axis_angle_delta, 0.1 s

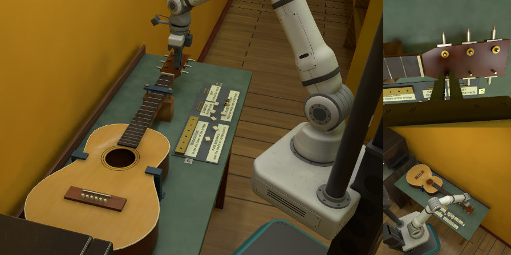R 621 31 130, 0 0 -100, 47 -88 -1, 8. Base. Camera -342 1083 940, 51 -61 -61, -74 -67 5

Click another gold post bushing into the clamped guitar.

position: 0.0 0.0 0.0; gripper: 0.9
base: 0.0 0.0 0.0
